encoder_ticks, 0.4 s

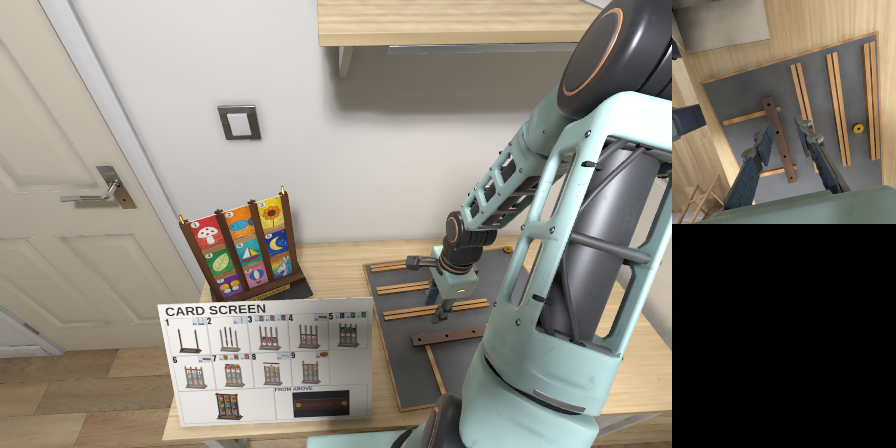R joints 31 37 12 127 -24 17 86, 383 -126 130, 1 1 -100, 100 10 1, 38. Torso joints 443. Base. Camera 1 131 830, 69 -4 -72, -5 -100 0
2402,2472,2188,3495,1775,2245,3030,38,443,0,0,2048

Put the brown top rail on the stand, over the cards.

2494,2556,2162,3449,1709,2207,2974,38,443,0,0,2048
